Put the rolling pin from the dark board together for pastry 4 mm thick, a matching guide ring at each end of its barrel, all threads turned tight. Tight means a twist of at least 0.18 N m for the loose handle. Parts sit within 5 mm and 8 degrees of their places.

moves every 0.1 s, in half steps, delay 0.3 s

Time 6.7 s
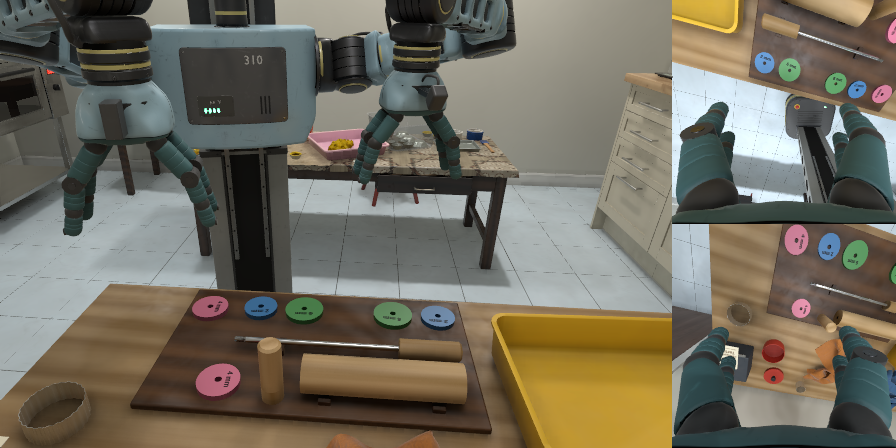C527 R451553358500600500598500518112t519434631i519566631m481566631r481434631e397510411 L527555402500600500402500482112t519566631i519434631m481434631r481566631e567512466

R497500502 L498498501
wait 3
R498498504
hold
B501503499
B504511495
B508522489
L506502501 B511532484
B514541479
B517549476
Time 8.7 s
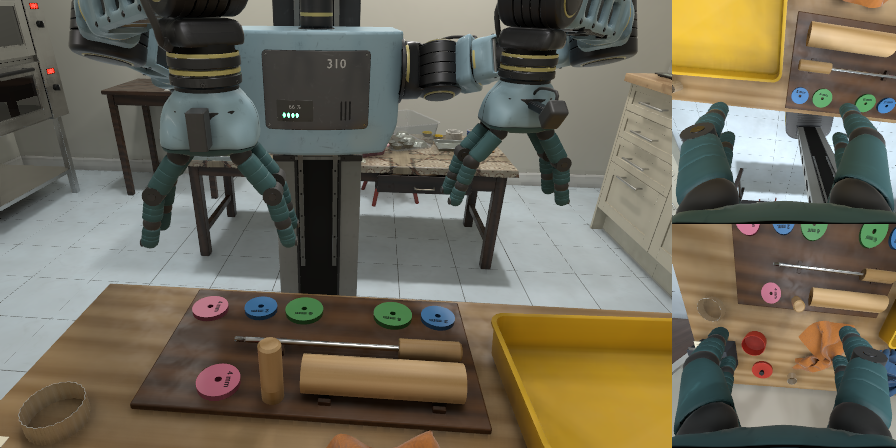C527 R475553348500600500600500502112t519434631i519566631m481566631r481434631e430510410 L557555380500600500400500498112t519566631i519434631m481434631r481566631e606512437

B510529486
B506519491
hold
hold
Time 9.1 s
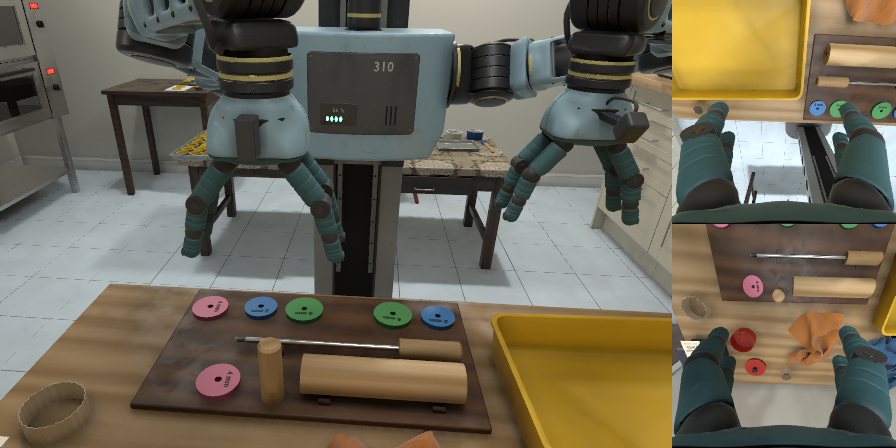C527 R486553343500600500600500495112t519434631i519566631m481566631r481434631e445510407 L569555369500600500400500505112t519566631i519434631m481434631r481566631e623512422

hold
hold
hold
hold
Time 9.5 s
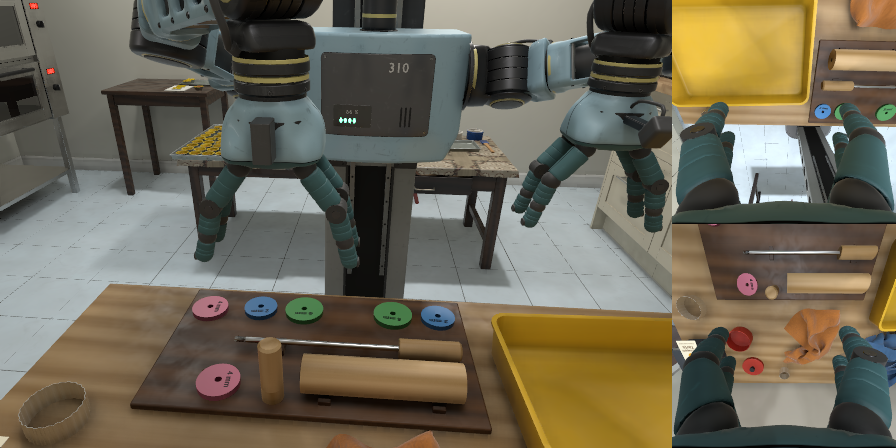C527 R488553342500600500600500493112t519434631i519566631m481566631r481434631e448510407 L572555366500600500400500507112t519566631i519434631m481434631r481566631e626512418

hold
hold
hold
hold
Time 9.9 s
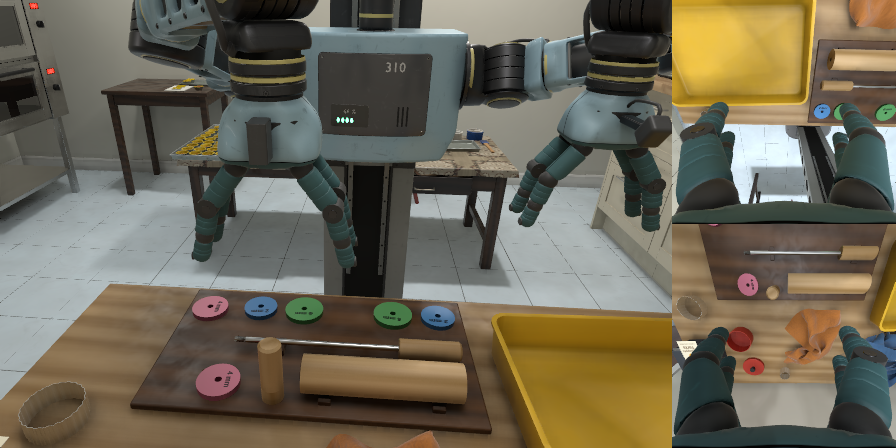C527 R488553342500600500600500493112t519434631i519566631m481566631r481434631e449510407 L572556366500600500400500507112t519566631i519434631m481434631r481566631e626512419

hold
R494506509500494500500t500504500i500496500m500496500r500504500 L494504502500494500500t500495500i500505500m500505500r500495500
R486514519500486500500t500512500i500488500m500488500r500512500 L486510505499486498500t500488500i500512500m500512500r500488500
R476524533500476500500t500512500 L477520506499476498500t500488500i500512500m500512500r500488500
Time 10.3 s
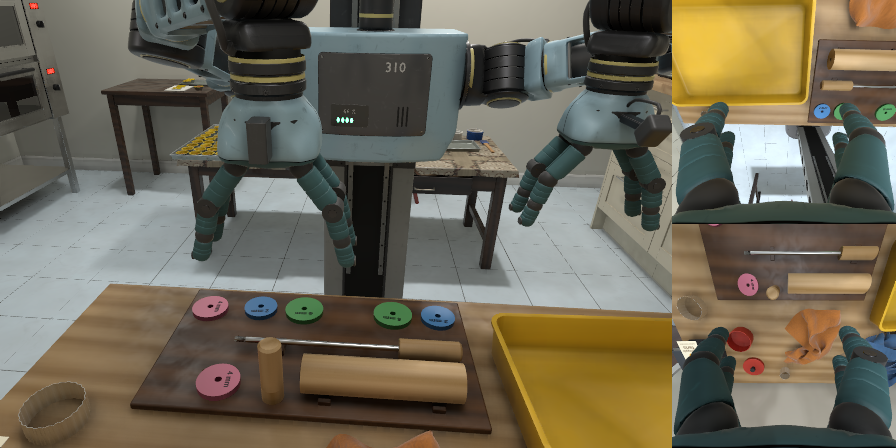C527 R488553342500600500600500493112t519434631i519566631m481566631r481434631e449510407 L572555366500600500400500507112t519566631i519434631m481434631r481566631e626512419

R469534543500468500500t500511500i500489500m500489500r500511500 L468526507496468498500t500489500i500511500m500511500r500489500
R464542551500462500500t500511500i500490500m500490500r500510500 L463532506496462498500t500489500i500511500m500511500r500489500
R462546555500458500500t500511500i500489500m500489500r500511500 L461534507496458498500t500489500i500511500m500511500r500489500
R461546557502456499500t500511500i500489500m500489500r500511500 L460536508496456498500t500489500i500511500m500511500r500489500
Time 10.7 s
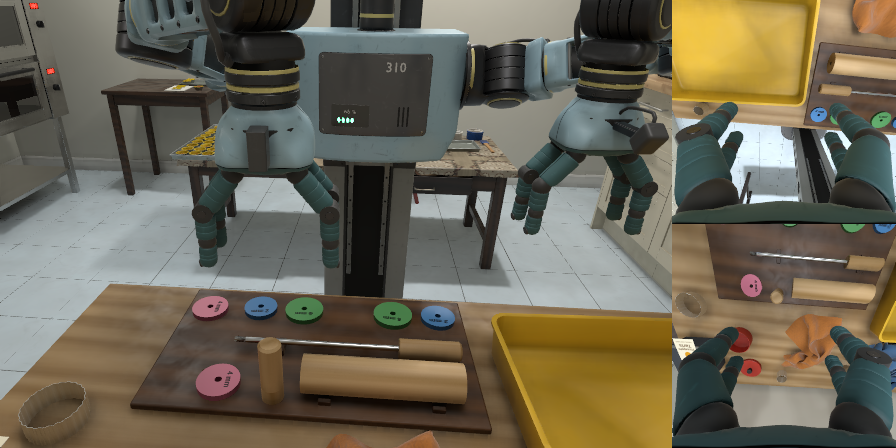C527 R485556346499600500600501506090t519447631i519554632m481554632r481446632e441511408 L569559366501600500400501494090t519553631i519446631m481446631r481554631e625513417

R461548557502454499500t500511500i500490500m500490500r500510500 L460538508496454498500t500489500i500511500m500511500r500489500
R461548557502454499500t500504500i500490500m500490500r500510500e439516531 L458538506495456496500t500489500i500511500m500511500r500489500
R461548557502454499500t500504500i500496500m500496500r500504500 L460538505496456498500t500488500i500511500m500511500r500489500
R461548557500456500500i500496499m500496499r500504499 L460536505496456498500t500495500i500512500m500512500r500488500
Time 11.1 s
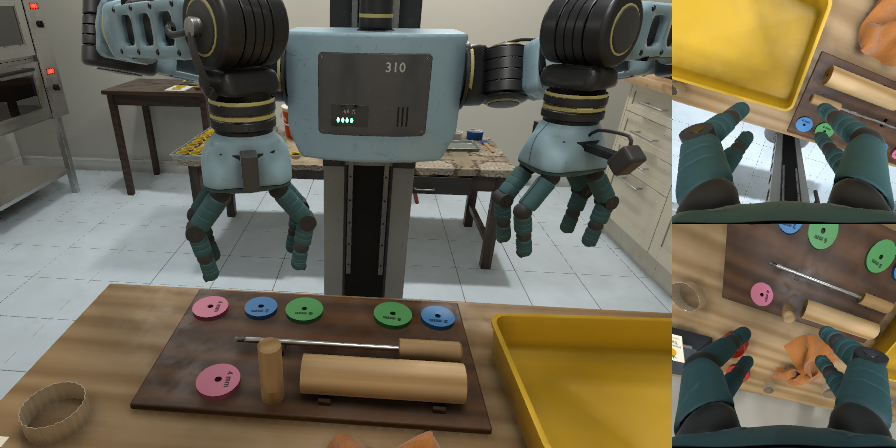C527 R479564354500600499596501528067t519459631i519543632m481543632r481457632e430514411 L563564367503600498404502472067t519540631i519457631m481457631r481543631e623513415

R460548556501456502500t500505499i500496499m500496499r500504499 L461538507496454498500t500495500i500505500m500505500r500495500e467496476
R460548556501456502500t500501500i500498500m500498500r500502500 L460538508496454498500i500505500m500505500r500495500
R460548556503454501500i500499500m500499500r500501500 L460536508496454498500t500493498i500508498m500508498r500492498
R461548557502454499500t500499500 L460536505496456498500t500499499i500502499m500502499r500498499
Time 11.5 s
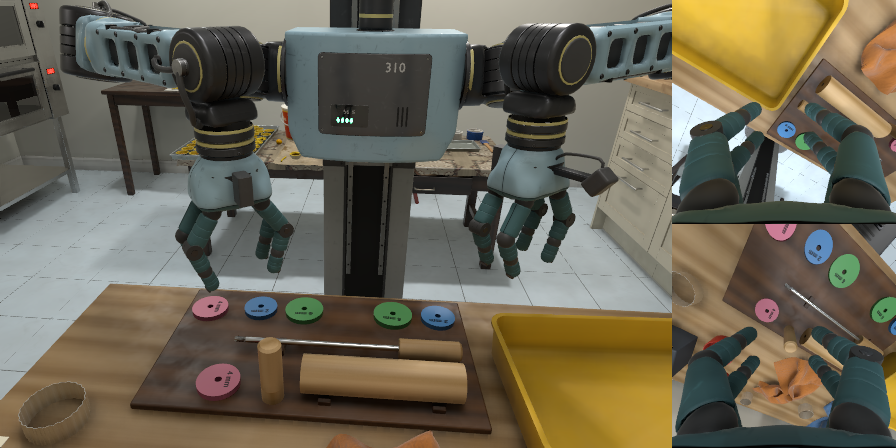C527 R472572364500600499585500553055t519465631i519536631m481536631r481464631e419517418 L556571368505600497415503447043t519529631i519470632m481470632r481530632e618513411

R461548557502454499500 L460536505496456498500r500499500
R463548556500456500500 L461538507496456498500t500502501i500498501m500498501
R463548556501456502500 L461538507496456498500
R463548556501456502500 L461538507496454498500
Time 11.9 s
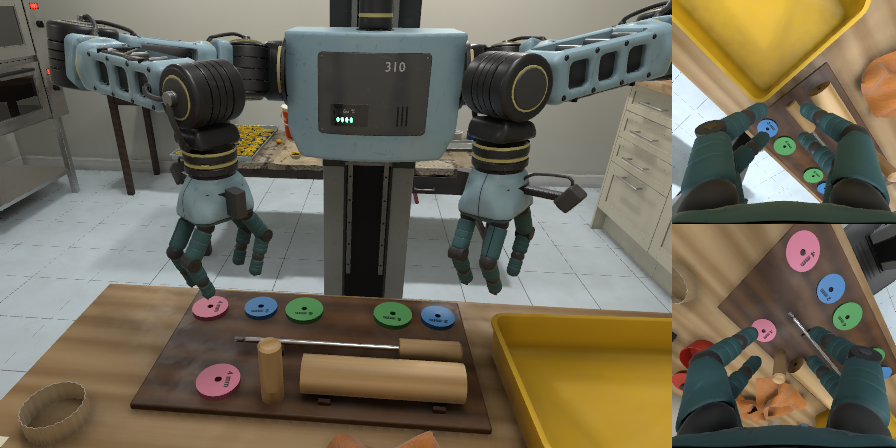C527 R464582374500600500564500577053t519466631i519535631m481535631r481465631e408522427 L548578368508600497436503423035t519525630i519475631m481475631r481525631e610513406

R461548557500456500500 L460538505496454498500
R461548557502456499500 L460538505496454498500
R463546556502456499500 L461538507496456498500
R465544552501458502500 L466534506496458498500
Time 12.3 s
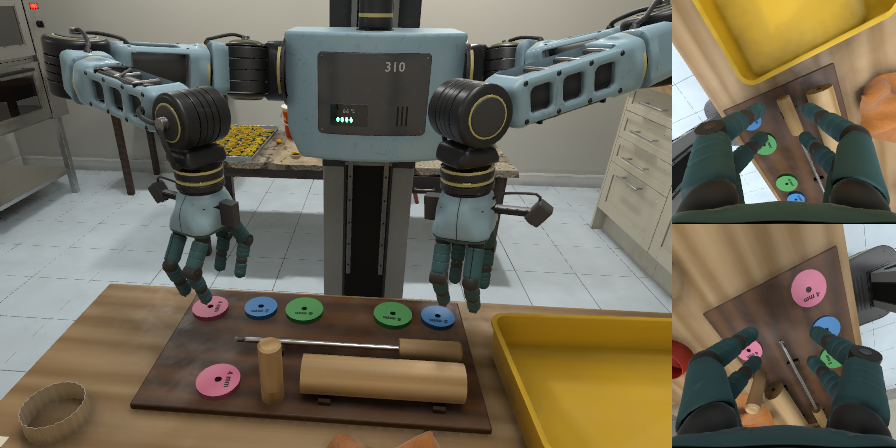C527 R458591384500600500541500591053t519466631i519535631m481535631r481466631e401527435 L541585369511599497459502409037t519526631i519473631m481473631r481526631e603515401

R471540546500462500500 L470530506496464498500
R479530536500470500500 L476524504496472498500e464504490
R485520527501480502500 L483516504499480498500
R493510514 L491508501
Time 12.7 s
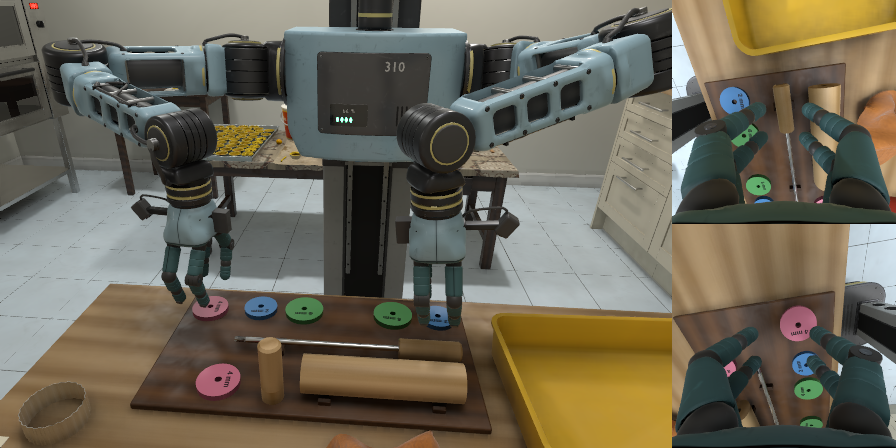C527 R451599393500600500516500599053t519466631i519534631m481535631r481466631e396530445 L534592370513599499484501401037t519526631i519473632m481473632r481526631e596517398

R498504508500496500500
hold
R501498502
hold
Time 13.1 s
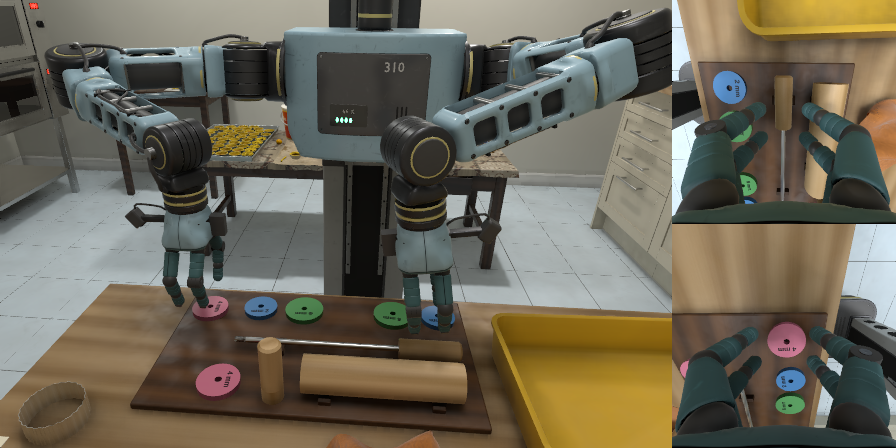C527 R449602396500600500508500600053t519466631i519535631m481535631r481466631e395532448 L532594370515599499493501400037t519526631i519473632m481473632r481526631e592517397

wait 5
L502498503
R502498503 L503498505
hold
hold
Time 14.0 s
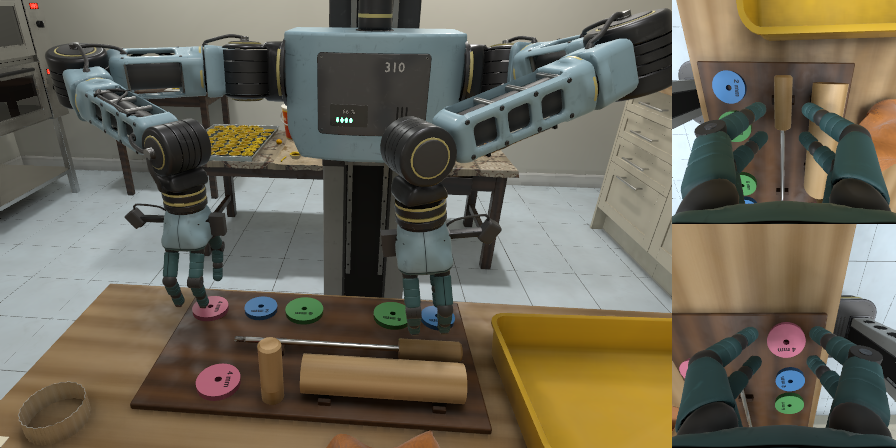C527 R449602396501600500507500600053t519466631i519535631m481535631r481466631e395532448 L532594370514599499492501400037t519526631i519473632m481473632r481526631e592517397

hold
R512508504 L501518502498500501500
R521518505501500502500e510496479 L502538503
R522534504 L502562503
R517542503 L502574503
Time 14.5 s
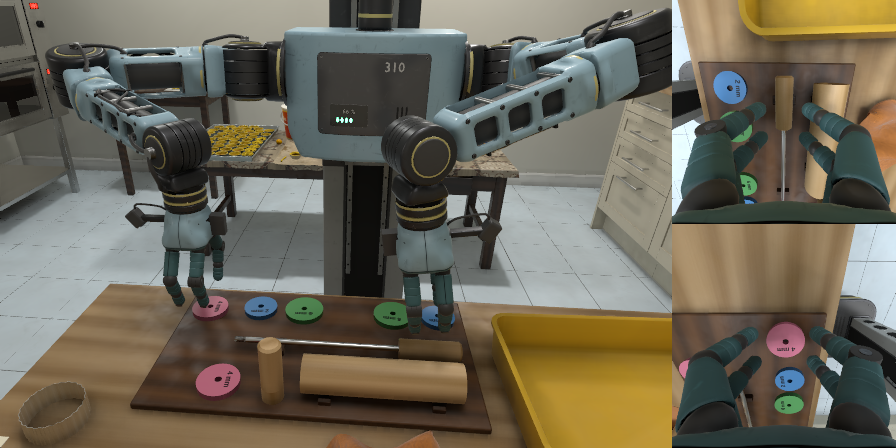C527 R449602396501600500507500600053t519466631i519535631m481535631r481466631e395532448 L532594370514599499492500400037t519526631i519473632m481473632r481526631e592517397

R509542503 L501566502
R503532505 L499548503
R501518504 L501526504
hold
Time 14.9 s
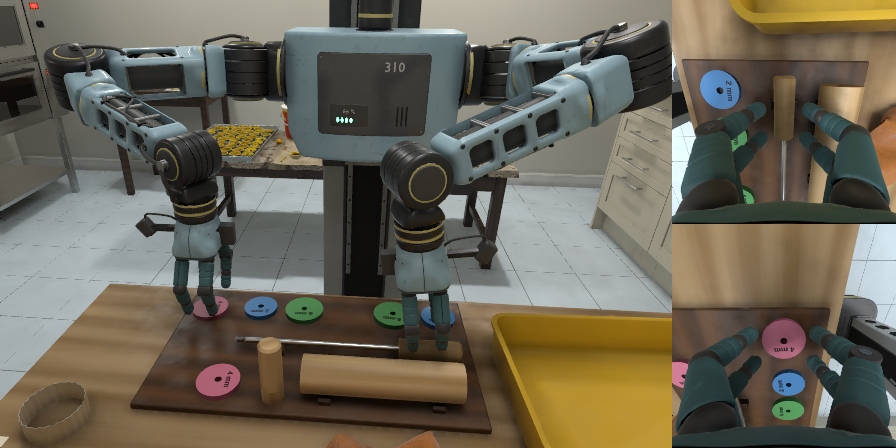C527 R452608397500600501507499600053t519466631i519534631m481535631r481466631e396533444 L532605370514599499492500400037t519526631i519473632m481473632r481526631e591523396

hold
hold
hold
hold
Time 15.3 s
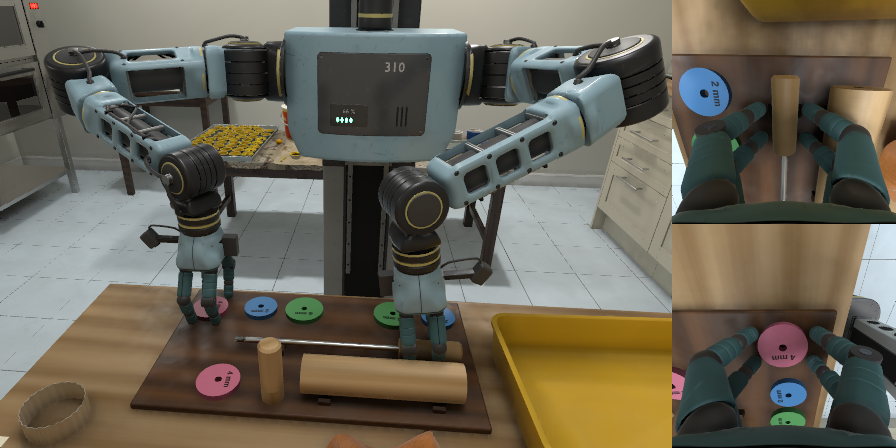C527 R452611397500600500507500600053t519465631i519534631m481534631r481465631e397533444 L532609371514599499493500400037t519526631i519473632m481473632r481526631e590524396

Rt500505500i500495500m500495500r500505500 Lt500495500i500506500m500506500r500495500
hold
Lt500495500i500506500m500506500r500495500
Rt500505500i500495500m500495500r500505500 Lt500495500i500506500m500506500r500495500
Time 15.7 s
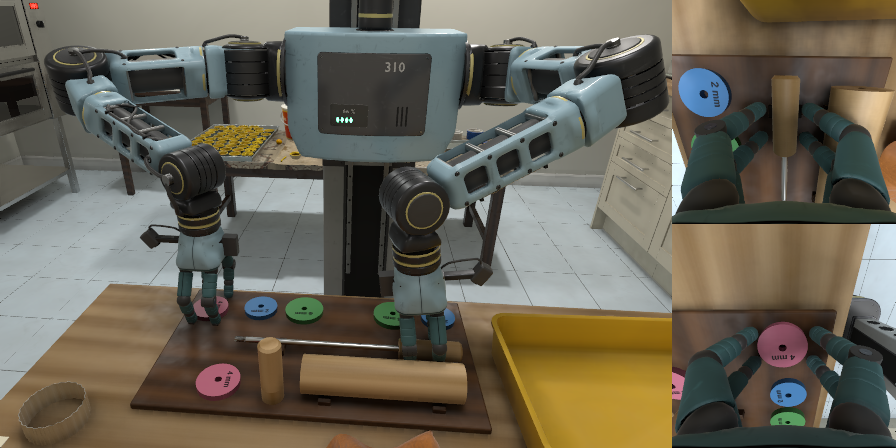C527 R452611397500600500507500600053t519465631i519534631m481534631r481465631e397533444 L532609371514599499492500400036t519526631i519474632m481474632r481525631e590525396

Rt500505500i500495500m500495500r500505500 Lt500495500i500506500m500506500r500495500
Rt500505500i500495500m500495500r500505500 Lt500491497i500515495m500515495r500486495
Rt500501500i500499500m500495500r500505500 Lt500480490i500532483m500532483r500469484
Rm500499500r500501500 Lt500470483i500544469m500544469r500457470
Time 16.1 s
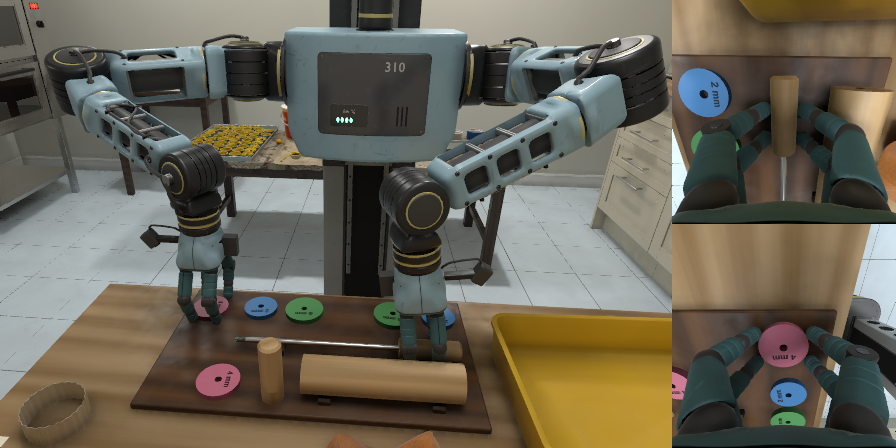C527 R452611397500600500507500600045t519469631i519530631m481531631r481468631e397533444 L532609371514599499493500400025t519521631i519479632m481479632r481521631e590525396

R501504502t500504499i500494499m500494499r500505499 Lt500470483i500544469m500544469r500457470
Lt500471484m500543469
R501496502 L501492502
R501480502 L501474502
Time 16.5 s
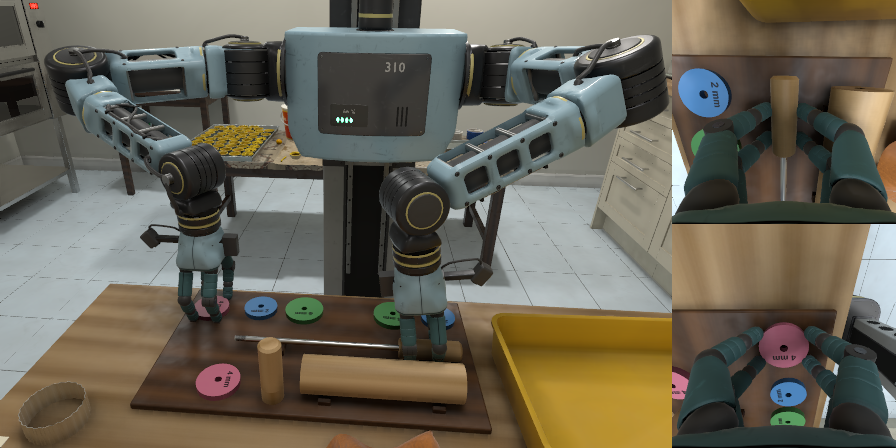C527 R452611397500600500507500600042t519471631i519529631m481529631r481471631e397533444 L532609371514599499492500400020t519518630i519482631m481482631r481518631e590525396

R502460499498500494500 L509450506499500503500
R503446498498500482500 L525426519499500510500
R505438497496500469500 L544410533502500518500
R507438493498498461500 L557406541503500522500
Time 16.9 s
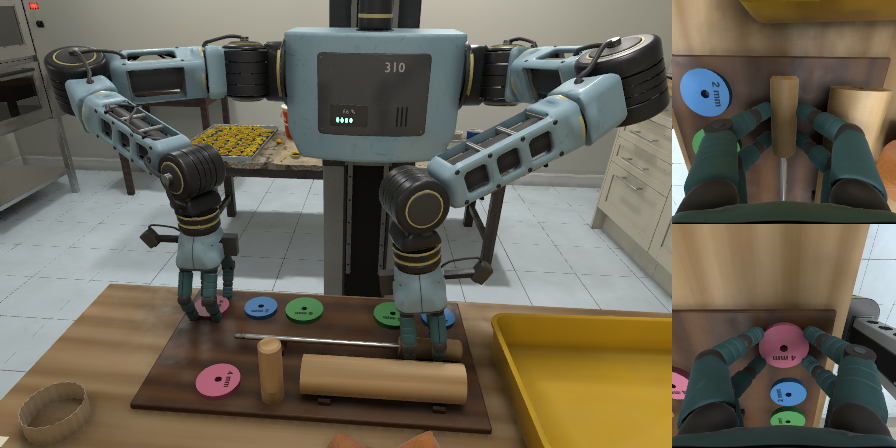C527 R452610397500600501507499600040t519472631i519528631m481528631r481471631e396533444 L532608370514599499493500400020t519518630i519482631m481482631r481518631e591524396

R509438489498498458500 L557414541503500522500
R514440486499498455500 L547436534502500518500
R516442484499498455500 L532458522503500512500
R518444483499498455500
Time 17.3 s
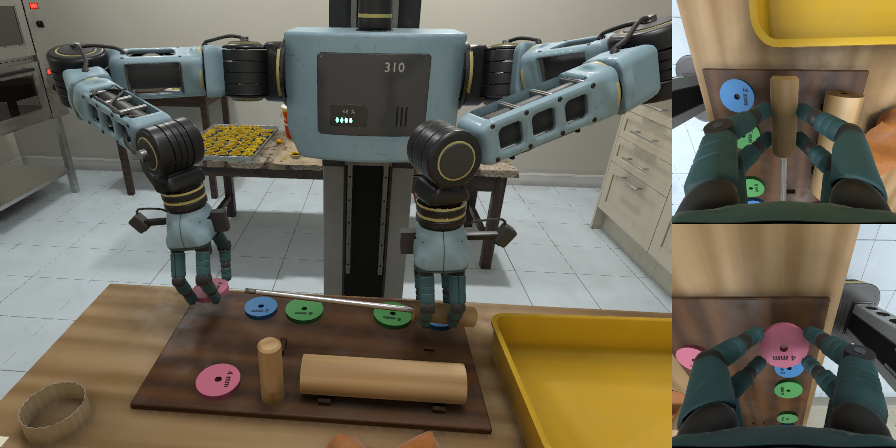C527 R453600396515599499507500600040t519472631i519528631m481528631r481471631e394532452 L538594375506600499492499400020t519518630i519482631m481482631r481518631e604518401

R518446480500500454500 L506490506
R521448481500500454500
R523450480499500452500
R524452482498500453500
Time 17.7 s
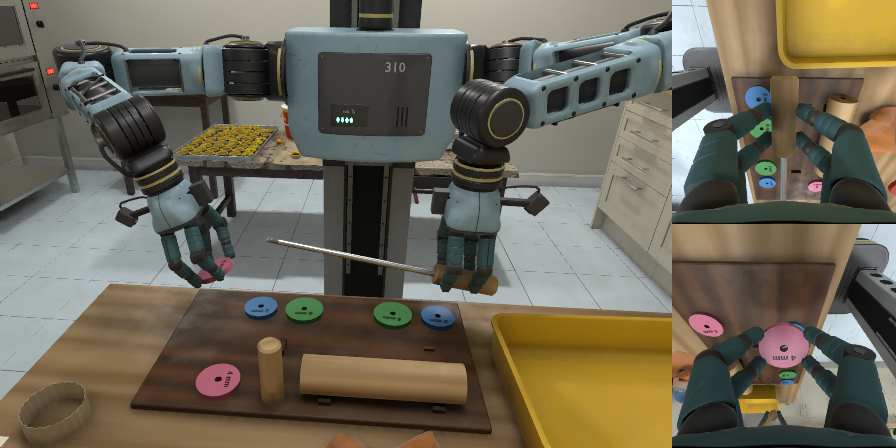C527 R456590393541591499505498600040t519472631i519528631m481528631r481471631e392532458 L544586379497600500492500400020t519518630i519482631m481482631r481518631e615516408

R525454483499500455500
R524456486499500455500
R523458487498500453500
R521460488496502455500
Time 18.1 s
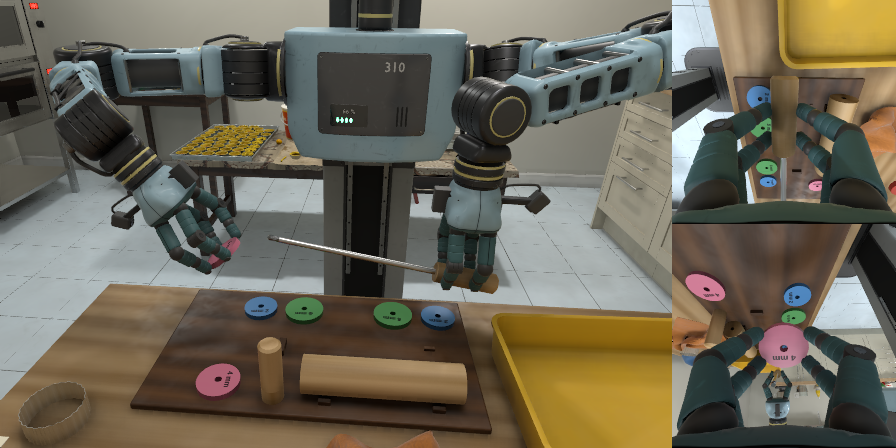C527 R461580389567574499504497600040t519472631i519528631m481528631r481471631e392532459 L544585379497600500492500400020t519518630i519482631m481482631r481518631e615516408

R520466491495502457500e501516502 Le500500500
R518474495497502466500e499530503 Le500498500
R513482498497504473500e502542506 Le500498500
R510486501497502478500e504552507
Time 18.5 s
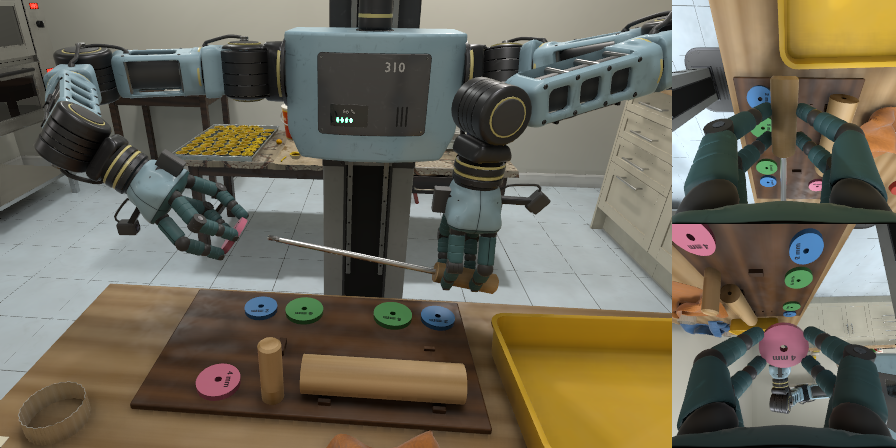C527 R465573387583556499504497600040t519472631i519528631m481528631r481471631e392533459 L544585379497600500492500400020t519518630i519482631m481482631r481518631e615516408

R506486501498504479500e505554511
R506484501496504476500e508560512
R507482500495506472500e513572515
R506484501495504472500e514570514
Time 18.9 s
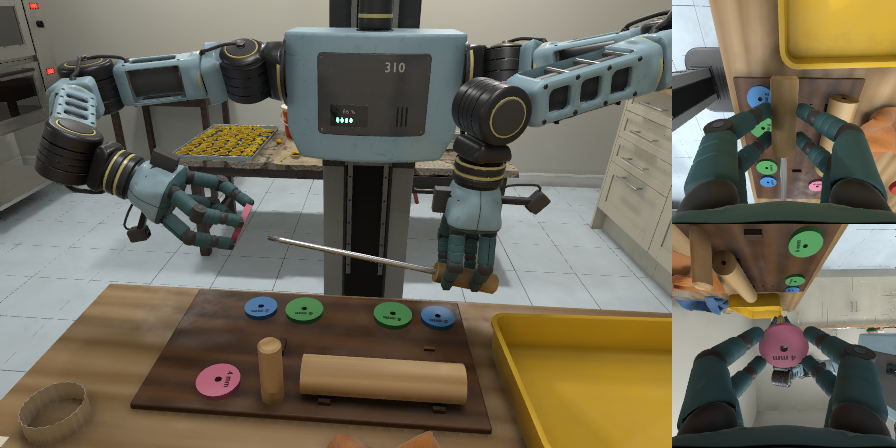C527 R468568386592539497504498600040t519472631i519528631m481528631r481471631e393541460 L544585379497600500492500400020t519518630i519482631m481482631r481518631e615515408

R504486502496504476500e513556513
Re510536508
hold
hold
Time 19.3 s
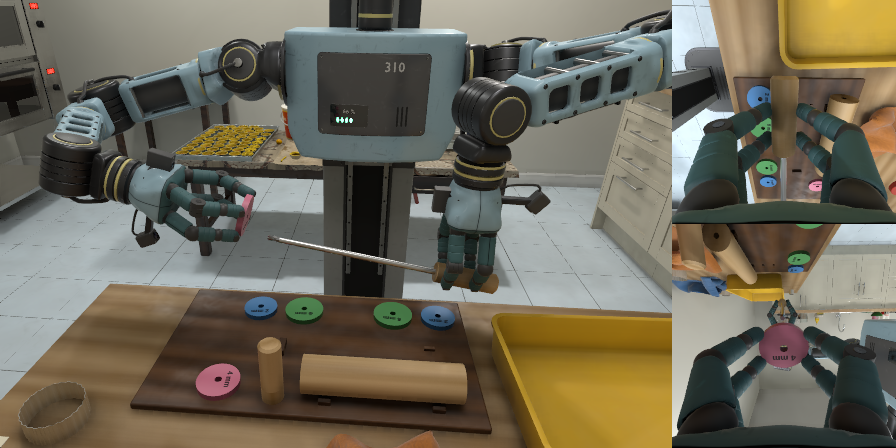C527 R469565385597524494507499600040t519472631i519528631m481528631r481471631e394552463 L544585379497600500492500400020t519518630i519482631m481482631r481518631e615515408

R501498502499500498500 Lt500472485
hold
hold
hold
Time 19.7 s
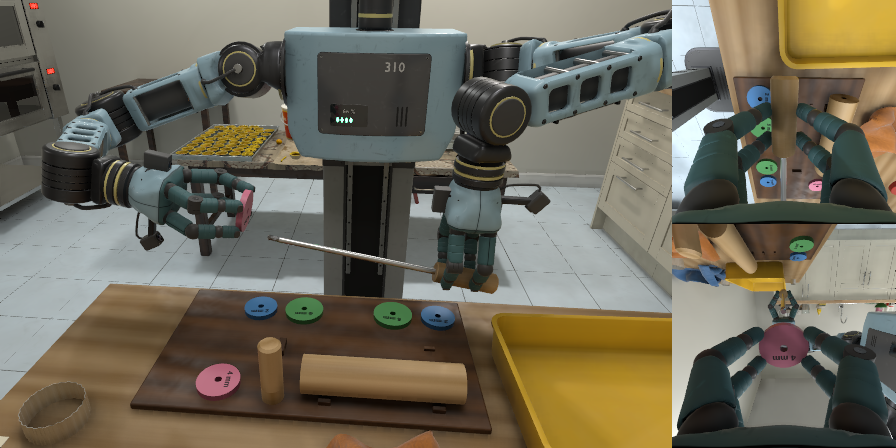C527 R469565385598520493507500600040t519472631i519528631m481528631r481471631e395554463 L544585379497600500492500400020t519518630i519482631m481482631r481518631e615515408

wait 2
R507514503
R511530502e512530499
R518544502501500497500e519548499
R520548501e524556500
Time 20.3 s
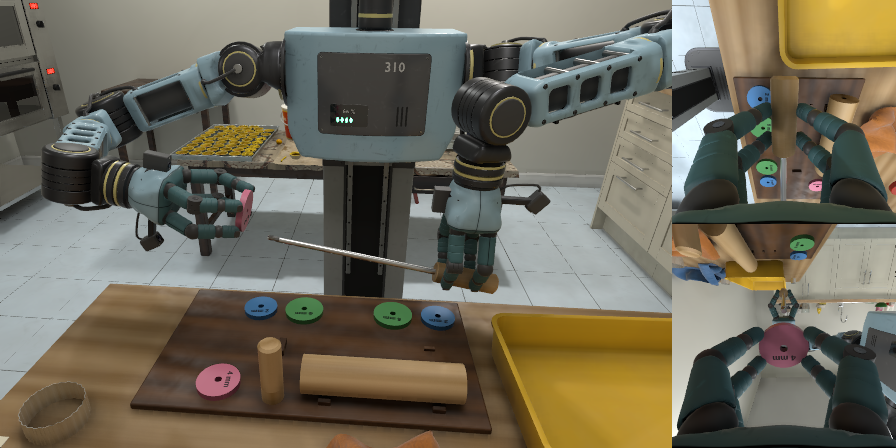C527 R469565385598519493507500600040t519472631i519528631m481528631r481471631e395555463 L544585379497600500492500400020t519518630i519482631m481482631r481518631e615515408

R522538500e523550499
R522522500e519536497
R523510502e515528497
R523504502e514526495
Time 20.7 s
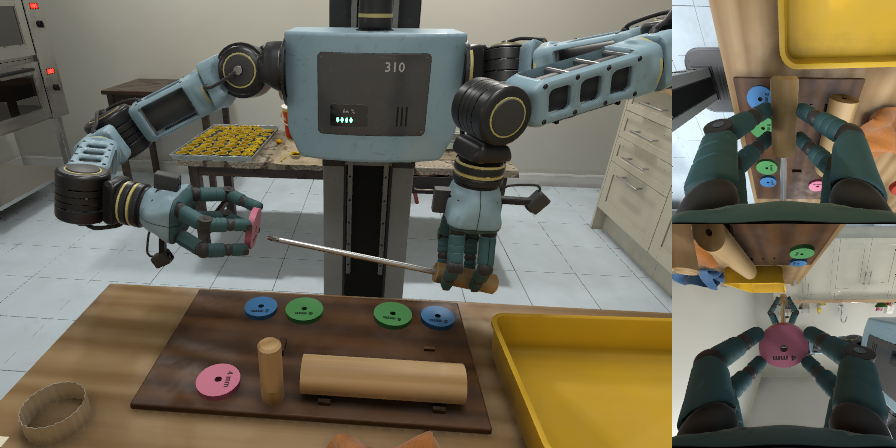C527 R472573385598518493507500600040t519472631i519528631m481528631r481471631e399563463 L544585379497600500492500400020t519518630i519482631m481482631r481518631e615515408

R532504500e520532494
R542506498e527540489
R554508498e534546487
R558508497e538548484
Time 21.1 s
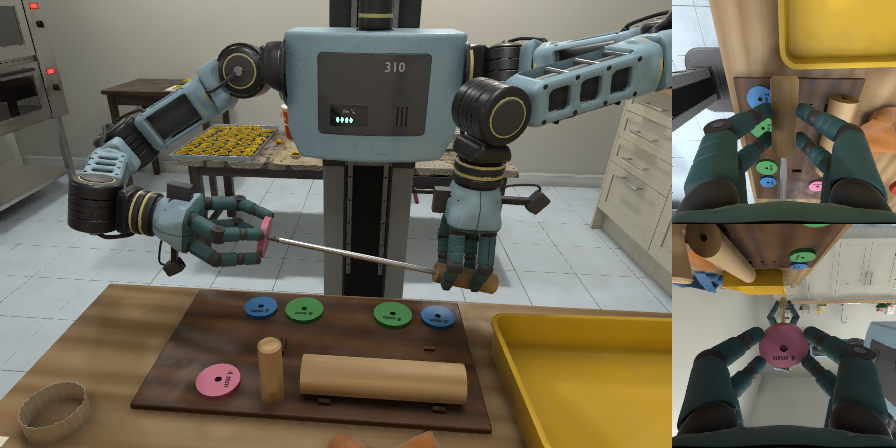C527 R476574385598518493507500600040t519472631i519528631m481528631r481471631e401567463 L544585380497600500492500400020t519518630i519482631m481482631r481518631e615515408

R552508499
R542506498
R524502500
R511500502
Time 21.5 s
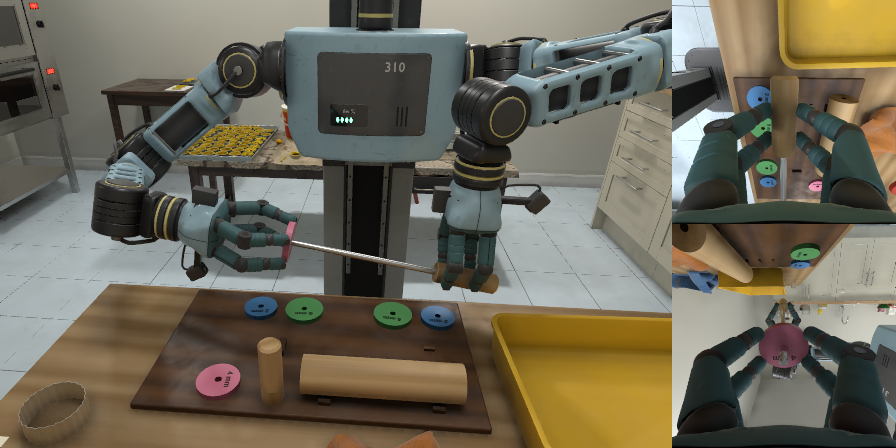C527 R486576384598518493507500600040t519472631i519528631m481528631r481471631e408576460 L544585379497600500492500400020t519518630i519482631m481482631r481518631e615515408

hold
hold
hold
Rt500501500i500497500m500497500r500502500
